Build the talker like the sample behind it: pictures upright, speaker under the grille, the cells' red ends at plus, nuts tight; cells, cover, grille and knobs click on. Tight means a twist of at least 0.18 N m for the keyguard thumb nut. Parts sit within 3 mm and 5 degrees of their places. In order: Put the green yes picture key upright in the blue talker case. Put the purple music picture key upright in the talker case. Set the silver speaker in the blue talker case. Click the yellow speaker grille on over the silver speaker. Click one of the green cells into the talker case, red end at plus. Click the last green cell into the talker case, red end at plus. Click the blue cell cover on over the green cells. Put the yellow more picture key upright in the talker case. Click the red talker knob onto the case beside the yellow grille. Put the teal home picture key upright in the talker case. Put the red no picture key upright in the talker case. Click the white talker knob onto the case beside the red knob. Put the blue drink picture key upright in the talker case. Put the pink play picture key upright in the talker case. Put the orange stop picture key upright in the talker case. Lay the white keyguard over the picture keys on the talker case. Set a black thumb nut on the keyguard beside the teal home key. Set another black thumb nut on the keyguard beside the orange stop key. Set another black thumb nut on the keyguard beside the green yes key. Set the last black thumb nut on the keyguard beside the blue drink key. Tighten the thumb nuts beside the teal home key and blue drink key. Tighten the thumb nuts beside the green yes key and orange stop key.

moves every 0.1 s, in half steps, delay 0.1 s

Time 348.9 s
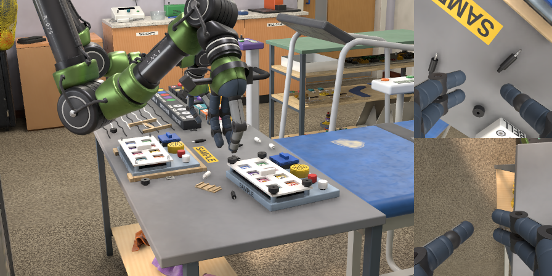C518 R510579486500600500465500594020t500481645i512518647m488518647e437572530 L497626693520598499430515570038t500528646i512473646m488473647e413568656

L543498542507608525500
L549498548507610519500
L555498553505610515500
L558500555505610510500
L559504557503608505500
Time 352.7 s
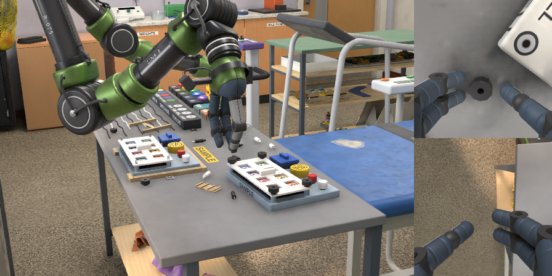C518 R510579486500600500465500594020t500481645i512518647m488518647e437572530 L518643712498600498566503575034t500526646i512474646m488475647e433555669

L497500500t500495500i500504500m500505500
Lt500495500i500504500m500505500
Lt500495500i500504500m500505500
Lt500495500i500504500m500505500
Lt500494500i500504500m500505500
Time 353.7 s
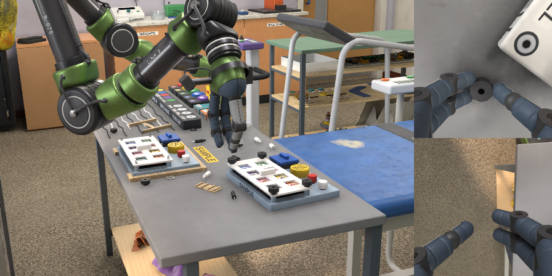C518 R510579486500600500465500594020t500481645i512518647m488518647e437572530 L518643712498600498566503575018t500518646i512483646m488482647e433555669

Li500503499
Li500504499m500506499
hold
L498494499m500506498
L498486499
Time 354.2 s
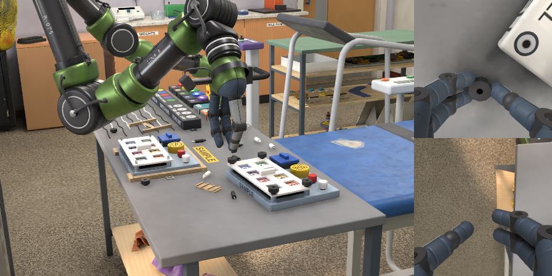C518 R510579486500600500465500594020t500481645i512518647m488518647e437572530 L518643713498600498566503575017t500516645i512483646m488482647e433555669

L497466497
L491446492
L472432465
L450432433
L428450400m500506498
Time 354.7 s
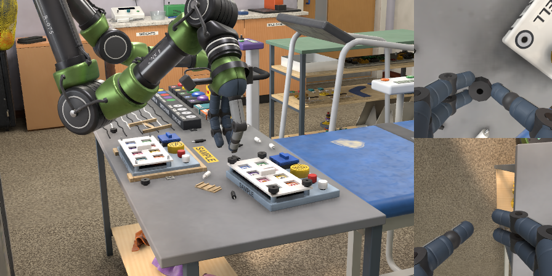C518 R510579487500600500465500594020t500481645i512518647m488518647e437572530 L515633709498600498566503575016t500516645i512483646m488482647e428559666

L416470383t500494498i500504498m500507498
L410484375t500493498i500505498
L409490373
L409492373
L409494373
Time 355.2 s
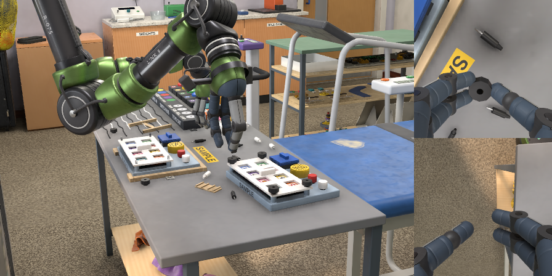C518 R509579486500600500465500594020t500481645i512518647m488518647e437572530 L497627684498600498566503575016t500516646i512483646m488482647e404572652

L409492373
L409492373
L409492373
L410494375
L410494375
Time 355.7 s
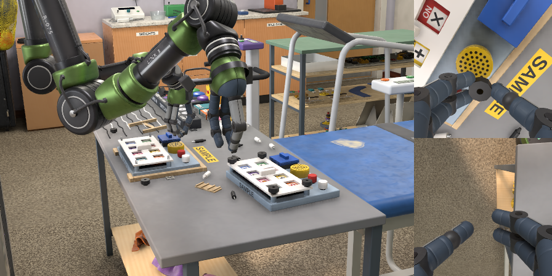C518 R509579486500600500465500594020t500481645i512518647m488518647e437572530 L476625657498600498566502575016t500516646i512483646m488482647e381576646

L410492375
L410492375
L412492379
L420494391
L432496407
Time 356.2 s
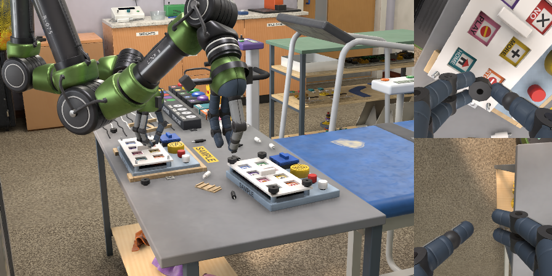C518 R509579486500600500465500594020t500481645i512518647m488518647e438572530 L458624632498600498566502575016t500516646i512483646m488482647e366575650

L453506435
L472516462
L486516483
L494510495t500495498i500503499m500506498
hold
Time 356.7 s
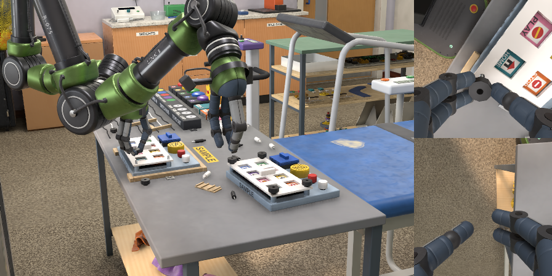C518 R510579486500600500465500594020t500481645i512518647m488518647e438572530 L448625619498600498566503575016t500516646i512483646m488482647e365574654

hold
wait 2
L497504500
L499510502
L499514502
L500514500
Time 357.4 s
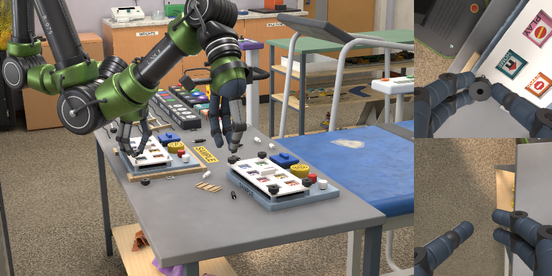C518 R510579486500600500465500594020t500481645i512518647m488518647e438572530 L448627619498600498566503575016t500516645i512483646m488482647e365574654

L500514500
L498514499
L497514500
L497512500
L497508503
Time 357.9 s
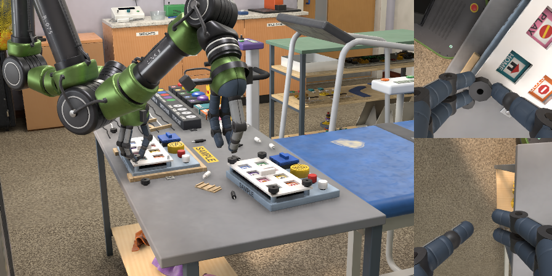C518 R510579486500600500465500594020t500481645i512518647m488518647e438572530 L448630619498600498566503575016t500516645i512483646m488482647e365574654

L499506502
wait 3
Lt500498499i500502499m500503499
L499498502501500498500t500501500i500501500m500501500
Lt500502500i500498500m500499500
L497492500t500503500i500497500m500497500
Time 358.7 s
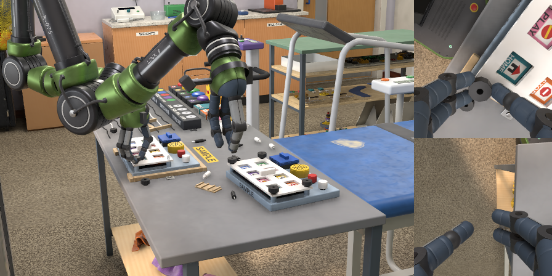C518 R510579486500600500465500594020t500481645i512518647m488518647e438572530 L448631619498600498566503575017t500516645i512483646m488482647e365574654

L497478500t500504500i500496500m500496500
L500464497500504500500t500509500i500492500m500492500
L515476471500518500500t500509500
L529500443500532500500
L537520429500540500500
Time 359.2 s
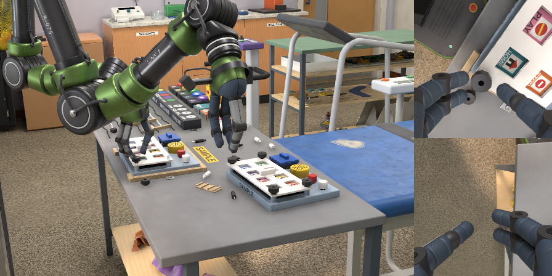C518 R510579486500600500465500594020t500481645i512518647m488518647e438572530 L449627618498600498569503572033t500525646i512475646m488475647e366575654

L534528434500536500500
L522530456500524500500
L510530479498512499500
L500520497
L497510503
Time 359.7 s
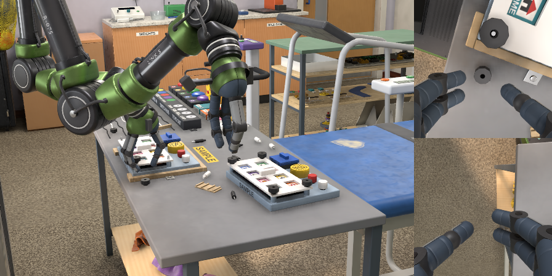C518 R510579486500600500465500594020t500481645i512518647m488518647e438572530 L455632605497600499583503555038t500528646i512473646m488473647e374576649

hold
hold
hold
hold
L497508500
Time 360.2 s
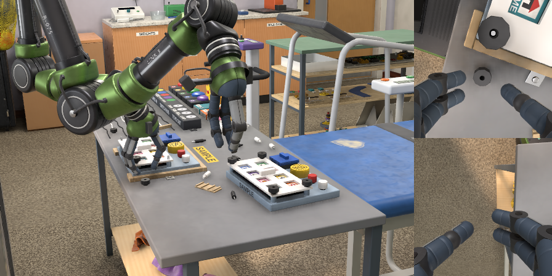C518 R510579486500600500465500594020t500481645i512518647m488518647e438572530 L455634605498600499584503555038t500528646i512473646m488473647e373575650

L500518500
L500528500
L500530500
L500530500
L497528500
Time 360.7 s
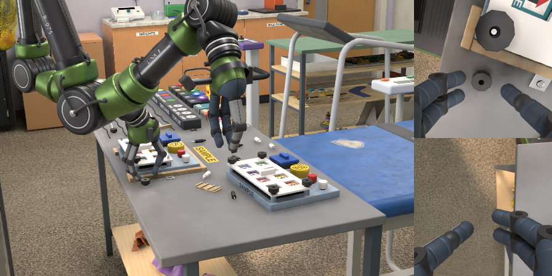C518 R510579486500600500465500594020t500481645i512518647m488518647e438572530 L455639605498600499584503555038t500528646i512473646m488473647e374576649

L497522500
L496516502
L499508502
hold
hold
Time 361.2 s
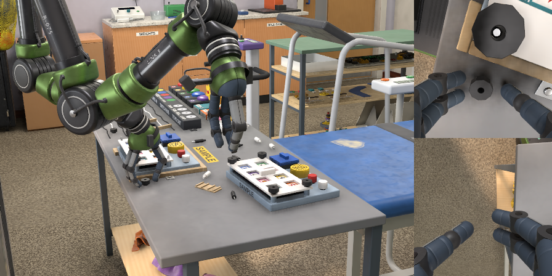C518 R510579486500600500465500594020t500481645i512518647m488518647e438572530 L455643605498600499584503555038t500528646i512473646m488473647e374576649

L497500500
hold
Lt500496500i500503500m500505499
L497498503t500495500i500504500m500506499
Lt500495500m500506500
Lt500495500i500504500m500505500
L497500500t500495500i500504500m500505500
Lt500495500i500504500m500505500
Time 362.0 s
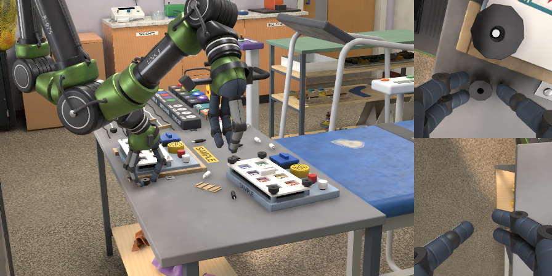C518 R510579486500600500465500594020t500481645i512518647m488518647e438572530 L455643605498600499584503555028t500523645i512477646m488479647e374576649

Lt500495500i500504500m500505500
L499500502t500495500i500504500m500505500
Lt500501500i500504501m500500499
Li500504500m500500499
Lt500496499i500501500m500504499
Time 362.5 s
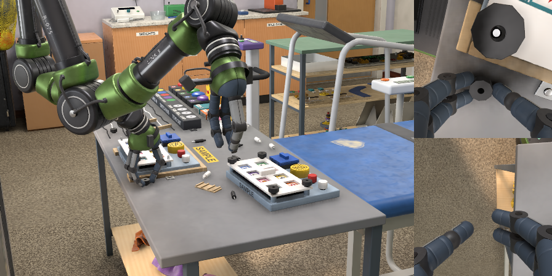C518 R510579486500600500465500594020t500481645i512518647m488518647e438572530 L455643605498600499584503555019t500518646i512482646m488482647e374576649

Lt500491498i500501499m500506499
Lt500493498i500499499m500504499
Li500502499m500505499
hold
Lm500506498
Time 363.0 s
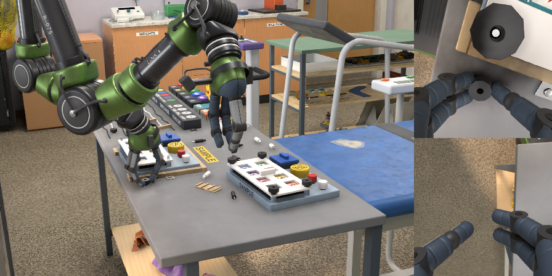C518 R510579486500600500465500594020t500481645i512518647m488518647e438572530 L455643605498600499584503555018t500517645i512482646m488482647e374576649

hold
hold
hold
hold
L497500503
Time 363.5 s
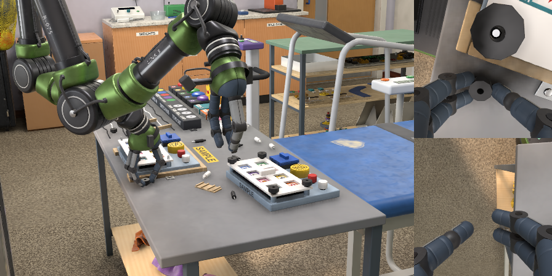C518 R510579486500600500465500594020t500481645i512518647m488518647e438572530 L455643605498600499584503555018t500517645i512482646m488483647e374576649

hold
hold
L497500500i500503499
Lm500506498
L497498500
L497492500
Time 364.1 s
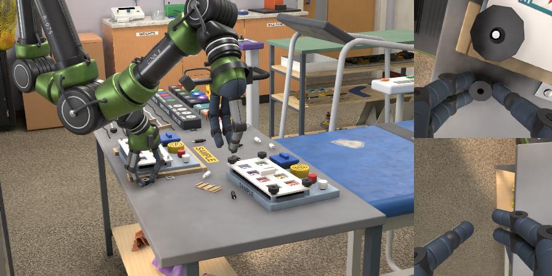C518 R510579486500600500465500594020t500481645i512518647m488518647e438572530 L455643605498600499584503555017t500517645i512482646m488483647e374576649

L499480502
L499462502
L507442514
L521426534
L538426560
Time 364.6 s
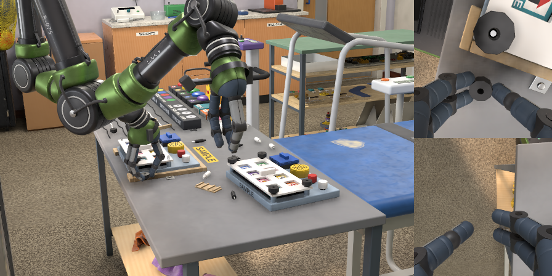C518 R510579486500600500465500594020t500481645i512518647m488518647e438572530 L456637606498600499584503555017t500517645i512483646m488483647e374576649

L553438580
L559456588m500507498
L554468584
L540484564t500494498i500503499
L523502538
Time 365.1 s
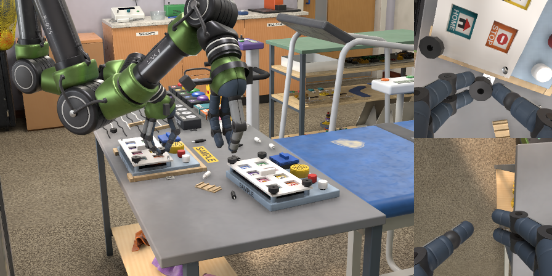C518 R510579486500600500465500594020t500481645i512518647m488518647e438572530 L467625621497600498584503555017t500517645i512483646m488483647e375576647

L508512518
L500510506500500500500
hold
hold
L497506500
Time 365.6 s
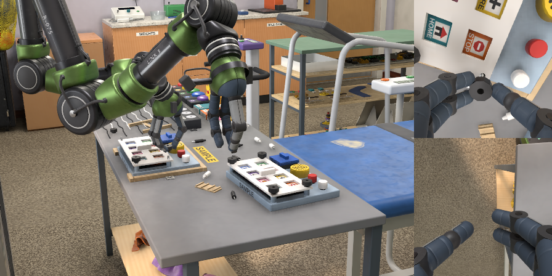C518 R509579486500600500465500594020t500481645i512518647m488518647e438572530 L471626626497600498584503555017t500517645i512483646m488483647e376576646

L497510500
L496514502
L496514502
L497514500
L499514502
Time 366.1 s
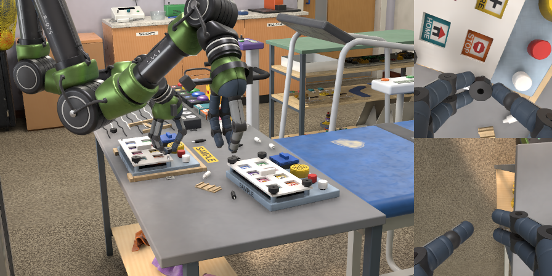C518 R510579486500600500465500594020t500481645i512518647m488518647e438572530 L470628626497600498584503555017t500517645i512483646m488483647e376576647

L499514502
L499512502
L497508500
L497504500
hold
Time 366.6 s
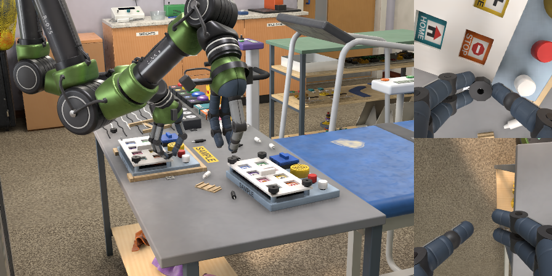C518 R510579486500600500465500594020t500481645i512518647m488518647e438572530 L471631626497600498584503555017t500517645i512483646m488483647e376576647

hold
Lt500497500i500502500m500504499
Lt500499500i500500501m500500501
L499498502t500501500i500498500m500498500
L497496503t500503500i500497500m500497500
L496478507500498500500t500504499i500496499m500496499
L493464520500492500500t500509500i500492500m500492500
L489464562500472500500m500492500
L481478605500450500500
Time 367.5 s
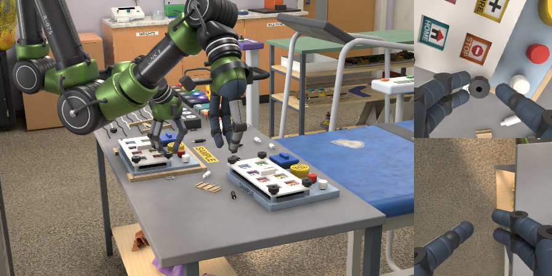C518 R510579486500600500465500594020t500481645i512518647m488518647e438572530 L470627628497600498582503557031t500524646i512476646m488476647e375576647

L475490639500430500500m500498500
L473494651500420500500
L470496654502412501500
L471496655503406500500
L471496655503404500500
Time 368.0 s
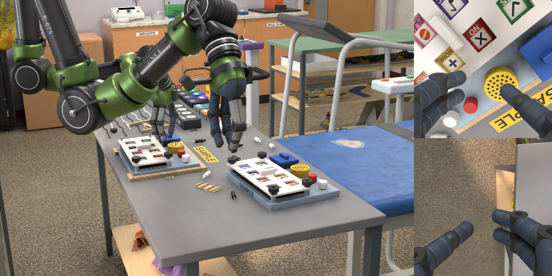C518 R509579486500600500465500594020t500481645i512518647m488518647e438572530 L466625658499600496539504592038t500528646i512473646m488473647e373576646

L471496655503404500500
L473494654502408501500
L473494651502412501500
L476494638502424501500
L477496621502438501500
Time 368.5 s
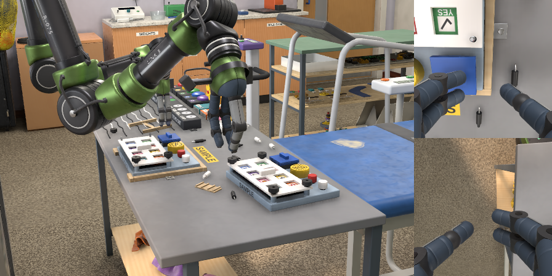C518 R510579486500600500465500594020t500481645i512518647m488518647e438572530 L462624692502600496470504595038t500528646i512473646m488473647e384576647

L481498592502456501500
L486498565502472501500
L491498535502484501500
hold
L497498503
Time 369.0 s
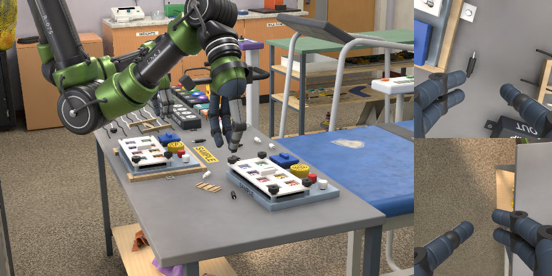C518 R509579486500600500465500594020t500481645i512518647m488518647e437572530 L459624709502600497445504584038t500528646i512473646m488473647e392574653

hold
hold
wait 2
B495505500
B486514500
B475525500
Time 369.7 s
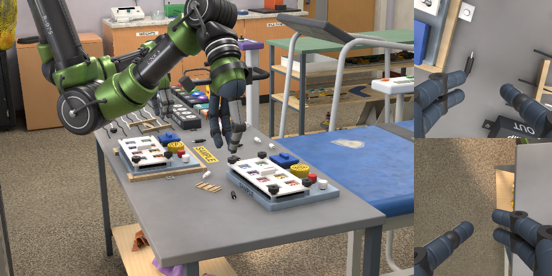C518 R509579487500600500465500594020t500481645i512518647m488518647e437572531 L459624709501600497445503583038t500528646i512473646m488473647e392574654

B467533500
B461540500
B457543500
B456543500
B459541500
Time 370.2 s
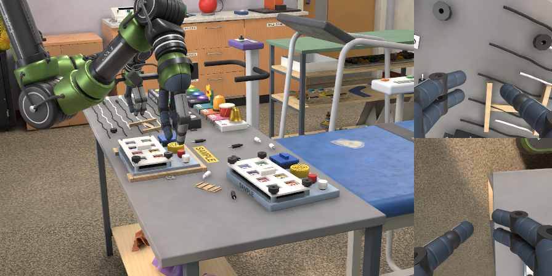C518 R482579500501600500465500594020t500481645i512518647m488518647e414572542 L432624722502600497445504583038t500528646i512473646m488473647e369574665

B464536500
B471529500
B479521500
B489511500
hold
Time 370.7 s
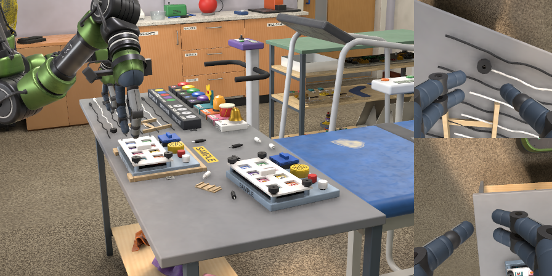C518 R463578510501600500465500594020t500481645i512518647m488518647e392572554 L413624732502600497445504583038t500528646i512473646m488473647e347574677

hold
hold
hold
hold
hold
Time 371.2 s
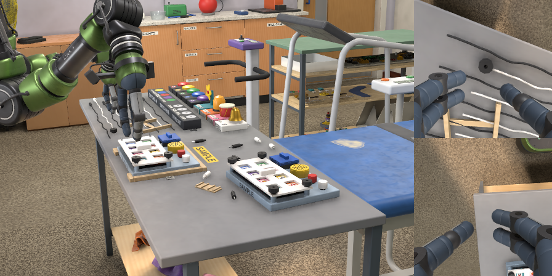C518 R464580509500600500465500594020t500481645i512518647m488518647e391572554 L413624732501600497445503583038t500528646i512473646m488473647e346574677

hold
hold
hold
L500500500
hold
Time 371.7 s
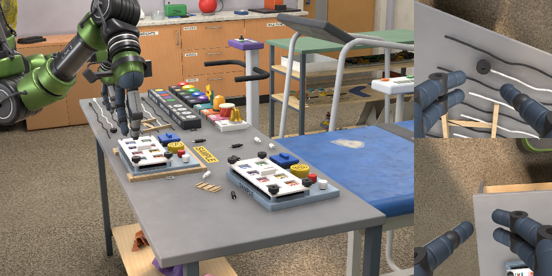C518 R463579510500600500465500594020t500481645i512518647m488518647e391572554 L412624732502600497445503583038t500528646i512473646m488473647e346574677

Lt500499500m500502500
L497508500500492500500t500497499i500501500m500503499
L497522500500480500500t500494498i500504499m500505498
L498538499500470500500t500499500i500502500m500501500
L499548502500464500500
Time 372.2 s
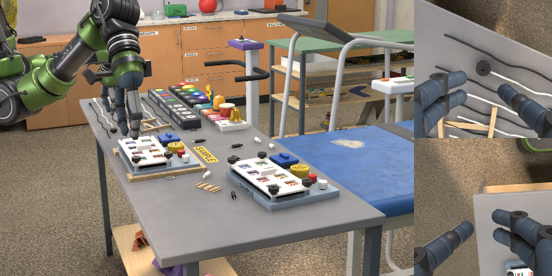C518 R463579510500600500465500594020t500481645i512518647m488518647e391572554 L412626732502600497439503579031t500524645i512475646m488476646e347574677

L499554502501470498500i500499501
L497554500501478498500
L497552500500488500500t500501500
L497546500
L497538500
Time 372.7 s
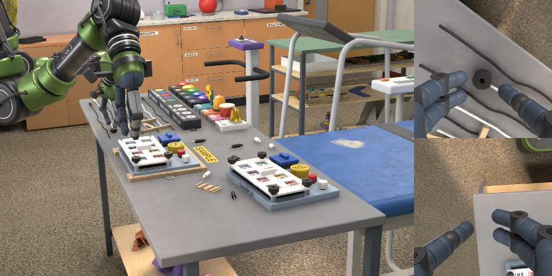C518 R463579510500600500465500594020t500481645i512518647m488518647e391572554 L412638732502600498426503567034t500526645i512475647m488475647e349574679

L498528499
L500516500
hold
hold
L497500500
